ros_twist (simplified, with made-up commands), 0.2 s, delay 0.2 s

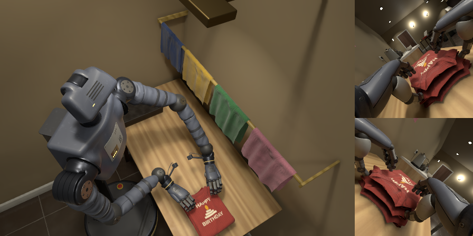R 462 -8 874, 49 -23 -84, 76 -36 54, 58, tips 15 8 124, 21 81 125, 4 81 125, -12 81 122, -28 84 109. L 563 95 874, 23 -49 -84, -36 76 -54, 58, tips 16 -8 124, 21 -81 125, 4 -81 125, -12 -82 122, -28 -84 110. Base. Camera 455 -478 2248, -11 58 -81, 97 23 4

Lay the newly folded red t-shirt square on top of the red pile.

right_twist: {linear: {x: -0.050, y: 0.021, z: 0.011}, angular: {x: 0.05, y: 0.08, z: 0.00}}
right_gripper: {position: 0.061}
right_thumb: {thumb_x: -0.001, thumb_y: 0.030, thumb_z: 0.000}
right_index: {index_x: 0.000, index_y: 0.000, index_z: 0.000}
right_middle: {middle_x: 0.000, middle_y: 0.000, middle_z: 0.000}
right_ring: {ring_x: 0.000, ring_y: 0.000, ring_z: 0.000}
right_little: {little_x: 0.000, little_y: 0.000, little_z: 0.000}
left_twist: {linear: {x: -0.023, y: 0.050, z: 0.017}, angular: {x: 0.11, y: 0.08, z: 0.01}}
left_gripper: {position: 0.061}
left_thumb: {thumb_x: 0.004, thumb_y: -0.028, thumb_z: 0.000}
left_index: {index_x: 0.000, index_y: 0.000, index_z: 0.000}
left_middle: {middle_x: 0.000, middle_y: 0.000, middle_z: 0.000}
left_ring: {ring_x: 0.000, ring_y: 0.000, ring_z: 0.000}
left_little: {little_x: 0.000, little_y: 0.000, little_z: 0.000}
cmd_vel: {linear: {x: 0.000, y: 0.000}, angular: {z: 0.00}}
